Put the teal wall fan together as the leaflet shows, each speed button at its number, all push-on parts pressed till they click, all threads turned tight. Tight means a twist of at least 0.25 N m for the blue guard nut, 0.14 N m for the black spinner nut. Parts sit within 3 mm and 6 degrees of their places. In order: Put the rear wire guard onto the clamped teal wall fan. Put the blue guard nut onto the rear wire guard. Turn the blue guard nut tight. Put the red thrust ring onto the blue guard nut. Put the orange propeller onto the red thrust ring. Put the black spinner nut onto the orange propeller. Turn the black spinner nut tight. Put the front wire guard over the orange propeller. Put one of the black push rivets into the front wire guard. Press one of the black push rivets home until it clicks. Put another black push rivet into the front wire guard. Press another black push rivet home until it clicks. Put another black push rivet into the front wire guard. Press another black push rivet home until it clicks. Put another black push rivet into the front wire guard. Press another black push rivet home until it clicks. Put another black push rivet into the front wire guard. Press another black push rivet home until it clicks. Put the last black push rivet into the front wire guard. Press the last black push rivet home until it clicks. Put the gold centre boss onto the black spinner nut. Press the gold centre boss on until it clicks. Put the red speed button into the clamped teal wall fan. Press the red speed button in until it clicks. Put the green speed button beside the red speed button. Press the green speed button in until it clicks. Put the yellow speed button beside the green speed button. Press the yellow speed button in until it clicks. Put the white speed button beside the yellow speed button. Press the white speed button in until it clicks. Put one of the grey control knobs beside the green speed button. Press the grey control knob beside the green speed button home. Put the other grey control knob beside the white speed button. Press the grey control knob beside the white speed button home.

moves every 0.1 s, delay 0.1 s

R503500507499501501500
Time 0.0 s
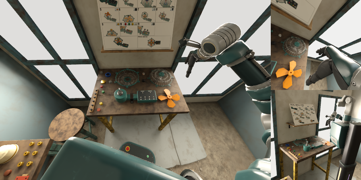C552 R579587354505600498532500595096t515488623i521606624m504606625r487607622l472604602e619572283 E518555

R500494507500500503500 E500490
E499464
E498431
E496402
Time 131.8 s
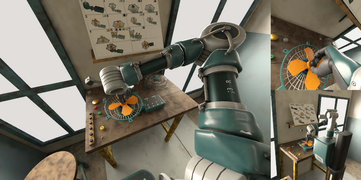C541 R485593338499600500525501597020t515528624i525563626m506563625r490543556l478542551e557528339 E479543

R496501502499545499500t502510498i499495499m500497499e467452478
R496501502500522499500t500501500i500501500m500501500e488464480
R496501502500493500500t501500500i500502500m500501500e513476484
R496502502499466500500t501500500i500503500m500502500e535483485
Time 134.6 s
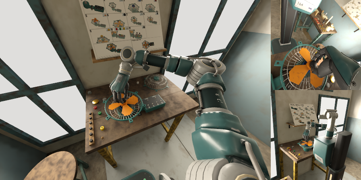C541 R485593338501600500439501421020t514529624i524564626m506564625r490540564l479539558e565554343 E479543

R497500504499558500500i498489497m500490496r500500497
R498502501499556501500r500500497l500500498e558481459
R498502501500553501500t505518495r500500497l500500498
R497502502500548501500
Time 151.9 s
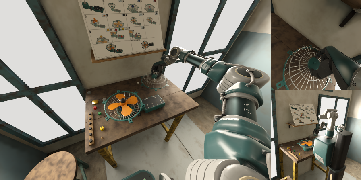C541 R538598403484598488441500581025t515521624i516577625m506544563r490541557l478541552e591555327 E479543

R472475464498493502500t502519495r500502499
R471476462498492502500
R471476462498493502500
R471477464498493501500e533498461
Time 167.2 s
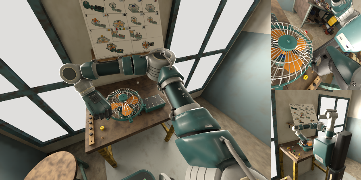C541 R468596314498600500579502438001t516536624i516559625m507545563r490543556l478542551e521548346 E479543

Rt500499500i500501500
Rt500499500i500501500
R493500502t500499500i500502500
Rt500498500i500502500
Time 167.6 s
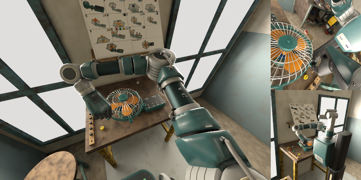C541 R468596314498600500579502438004t515534624i516561626m507545563r490543556l478542551e521548346 E479543

Rt500497500i499503500
Rm500500501r500499501l500500501
Rt500498500m500498504r500498503l501498503
Rm500499504r500497504l501497504
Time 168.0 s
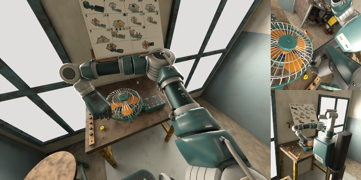C541 R468596314498600500579502438009t515531624i515564626m507544564r490542557l478541552e521548346 E479543

R494500502t500499500m500499507r500499506l500499504
R494498502l500499503
R494495502t500499500m500500503r500500502
R495493501m499500502r500500502l501500502
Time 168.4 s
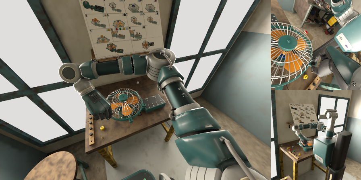C541 R468595314497600500579502438009t515530624i515564626m507543571r490541563l478539557e521547346 E479543

R497493500m499500502r500500502
R502496496m500500502r500500502l500500502
R506500493m500500502r500500502e516476497
R504503495l500500501e515478497
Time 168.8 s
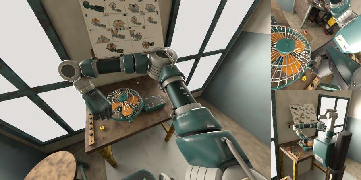C541 R471593312498600500579502438009t515530624i515564626m506543573r490540565l478539559e524546346 E479543

R498505499l501500501
R494508501m500501501
R493509502
R494511502
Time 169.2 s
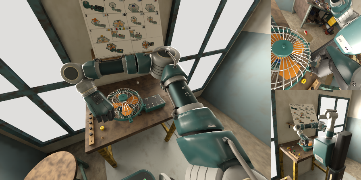C541 R471594311497600500579502438009t516530624i515564626m506543574r490541566l479539560e525546346 E479543

R494513502
R494514502t499498501
R495512502
R495505502
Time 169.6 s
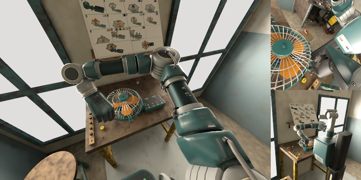C541 R471595312496600502579504438008t516531623i515564626m506544574r490541566l479539560e525546347 E479543

R495498501
R494497501t499497502
hold
Rt500501500
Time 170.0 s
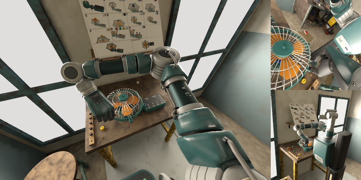C541 R472594311497600500579502438011t514528625i515564626m506544574r490541566l479539560e525546346 E479543

hold
R494499502t501501499
R493492502500501500500t500497500i500503500
R492484501500503500500t500496500e507470494
R488484499500510501500e508469494
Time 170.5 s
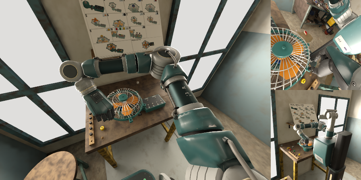C541 R471591311498600500578502438012t515528625i515566626m506544575r490541566l479539560e525546346 E479543

R484490497499518501500e508472494
R479500496499528500500e511479496
R475507495499536500500e515483497
R474511495499542500500e521484498
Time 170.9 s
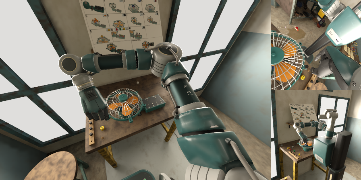C541 R467589310498600501556502417015t515526625i515567626m506544575r490541566l479539560e525543345 E479543

R474513496498544501500e526483498
R475514497498544501500e531483498
R475515497499544501500e531479496
R475516497499545501500e532477495
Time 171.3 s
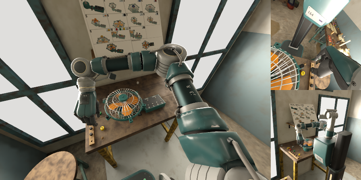C541 R458594307499600500499500400015t515525625i515567626m506544575r490541566l479539560e530544346 E479543

R476516498499545501500e528470492
R476517498499545501500e524463489
R476517499500544501500e516452485
R476517498500543501500e505438478
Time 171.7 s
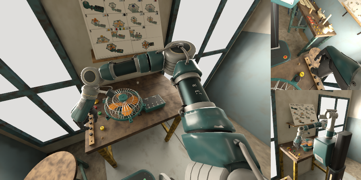C541 R449602305500600501435500424015t515525625i515567626m506544575r490541566l479539560e536539345 E479543

R476517499500540501500e489421467
R481523497499531501500e476421463
R487529496497521500500e467429461
R492530497497510500500
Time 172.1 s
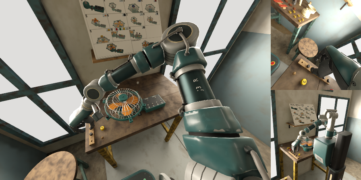C541 R444610303500600500409500457015t515525625i515567626m506544575r490541566l479539560e532529342 E479543

R494531497
R495523495
hold
hold
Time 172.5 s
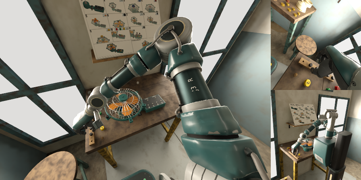C541 R443617304499600501407499464015t515525625i515567626m506544575r490541566l479539560e526527340 E479543

hold
hold
hold
R495509493
R496510492
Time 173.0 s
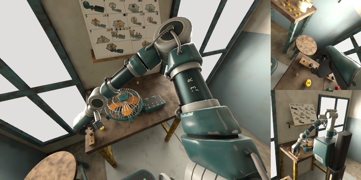C541 R443617304499600501407500463015t515525625i515567626m506544575r490541566l479539560e526526340 E479543

hold
R496508493
hold
hold
